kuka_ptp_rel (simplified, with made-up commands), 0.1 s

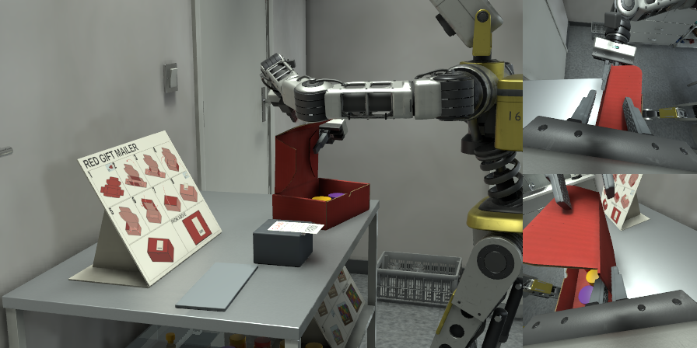R joints 78 44 -88 76 142 -56 -80, 534 -104 992, 5 86 -50, 100 -5 1, 8. L joints 87 20 -74 69 114 -70 -48, 532 -36 1090, -4 -71 -71, -100 6 -1, 49. Torso joints 436. Base. Camera -383 1809 1355, 49 -85 -20, -87 -49 -2

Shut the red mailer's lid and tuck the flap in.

R: PTP_REL {A1 0.21, A2 0.05, A3 0.00, A4 0.06, A5 0.02, A6 -0.10, A7 0.19}
R: GRIP(0.5)
L: PTP_REL {A1 -0.56, A2 0.76, A3 -0.27, A4 1.37, A5 -0.23, A6 0.68, A7 0.27}
L: GRIP(49.6)
SET_torso({t1 -1.9})
